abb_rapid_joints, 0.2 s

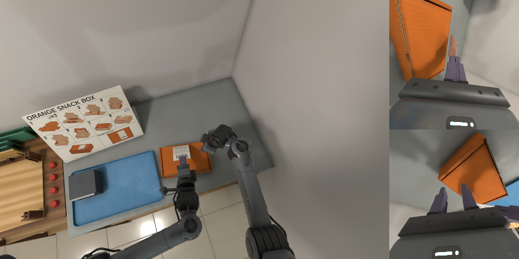R joints 15 -7 -18 69 -39 -72 -21, 479 19 139, 8 27 -96, -98 19 -3, 36. L joints -12 2 -52 88 70 -21 -81, 387 101 165, 79 30 -53, 49 19 85, 0. Torso joints 689. Base. Head 12 68. Camera 216 12 977, 37 8 -93, 21 -98 0
T_ROB_R: MoveAbsJ [15.4,-6.9,-17.9,68.9,-39.5,-72.0,-21.3], vmax, fine, tool0;
T_ROB_R: g_MoveTo 35.8;
T_ROB_L: MoveAbsJ [-11.6,2.4,-52.3,87.9,69.7,-21.0,-81.2], vmax, fine, tool0;
T_ROB_L: g_MoveTo 0.2;
Set_torso [688.7];
Set_base [0.0,0.0,0.0];
Set_head [12.0,68.0];

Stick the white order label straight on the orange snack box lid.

T_ROB_L: MoveAbsJ [-9.6,-1.8,-52.2,80.9,68.8,-19.4,-79.2], vmax, fine, tool0;
T_ROB_L: g_MoveTo 0.0;
Set_base [0.1,0.0,0.0];
Set_head [11.8,68.0];
